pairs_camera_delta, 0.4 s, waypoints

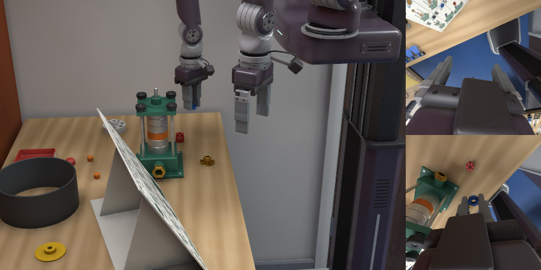R -33 -95 1821, 1 90 43, 68 -33 66, 25. L 109 -36 1312, 1 90 44, 50 -38 78, 94. Base. Camera 855, -1 -90 -44

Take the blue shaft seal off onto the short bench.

R: position x=+22 y=+64 z=+63 rotation rx=+0.5 ry=+14.4 rz=+7.7 grip=-25 | L: position x=+0 y=+0 z=+0 rotation rx=+0.0 ry=+0.0 rz=-0.1 | base forward=+0 left=+0 turn_left=+0.0
